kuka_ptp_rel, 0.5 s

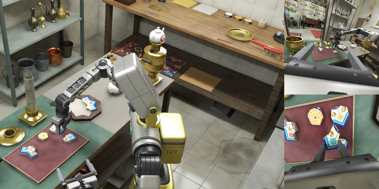R joints 97 55 -113 102 85 -71 -100, 456 -280 87, 8 -4 -100, -54 -84 -1, 40. L joints 0 40 29 132 -64 70 -34, 347 197 336, 39 -92 -7, -92 -39 2, 110. Torso joints 474. Base. Camera 247 1176 1461, -11 -79 -60, -99 7 9

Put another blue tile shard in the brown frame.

R: PTP_REL {A1 -0.02, A2 16.98, A3 1.24, A4 7.12, A5 -13.37, A6 3.32, A7 38.09}
R: GRIP(29.7)
L: PTP_REL {A1 -0.06, A2 -0.04, A3 0.02, A4 0.02, A5 0.00, A6 0.02, A7 -0.05}
